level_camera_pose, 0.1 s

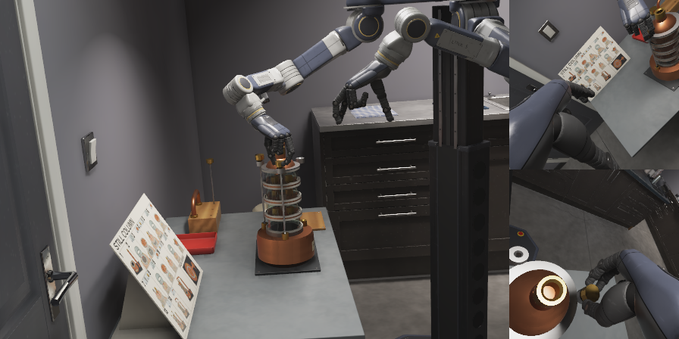R 40 422 1758, 0 100 0, 85 0 -53, 19, tips 15 30 124, 24 64 125, 5 64 124, -10 40 60, -21 40 54. L 239 262 1465, 0 100 0, 96 0 -28, 96, tips 15 12 123, 24 -106 124, 6 -106 125, -10 -41 66, -21 -39 60. Base. Camera 753, -2 24 97, 100 8 0
R510606689500600500585500447019t500500500i500500500m500500500r500500500l500500500 L560565616500600500596500472096t500500500i500500500m500500500r500500500l500500500 B500500500

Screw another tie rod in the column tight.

R510606690500600500561500420004t504532487i497484495m500484493r500501497l500500498 Lt500500499r500500499
